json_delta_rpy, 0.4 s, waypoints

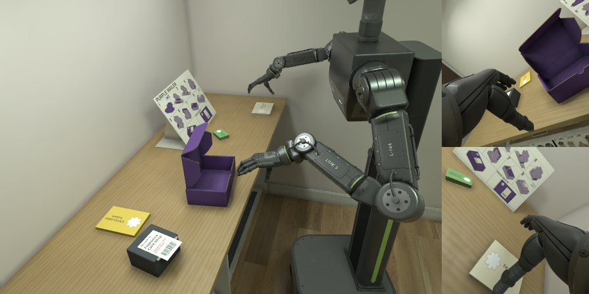R 362 -625 925, 3 0 -100, 99 -16 3, 81, tips 12 -28 93, 17 106 93, 3 107 94, -10 107 91, -25 102 73. L 419 207 988, 44 -1 -90, -90 2 -44, 81, tips 12 9 103, 18 -86 105, 3 -88 105, -11 -88 103, -23 -86 87. Base. Camera 425 1057 1629, 9 -84 -53, -100 -7 -7

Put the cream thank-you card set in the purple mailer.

{"right": {"position": {"x": -13.7, "y": -49.7, "z": -3.2}, "rotation": {"roll": -0.3, "pitch": 2.1, "yaw": -3.5}, "thumb": {"thumb_x": 0.0, "thumb_y": -0.2, "thumb_z": -0.1}, "index": {"index_x": 0.0, "index_y": 0.2, "index_z": -0.6}, "middle": {"middle_x": 0.0, "middle_y": 0.0, "middle_z": 0.1}, "ring": {"ring_x": -0.1, "ring_y": 0.0, "ring_z": 0.1}, "little": {"little_x": -0.1, "little_y": 0.0, "little_z": 0.0}}, "left": {"position": {"x": 0.0, "y": -0.3, "z": -0.3}, "thumb": {"thumb_x": 0.1, "thumb_y": 0.1, "thumb_z": 0.0}, "index": {"index_x": 0.0, "index_y": -1.4, "index_z": -0.7}, "middle": {"middle_x": 0.1, "middle_y": -0.2, "middle_z": 0.0}, "ring": {"ring_x": 0.0, "ring_y": -0.2, "ring_z": -0.1}, "little": {"little_x": -0.3, "little_y": -0.5, "little_z": -0.3}}, "base": {"forward": 0.0, "left": 0.1, "turn_left": 0.0}}
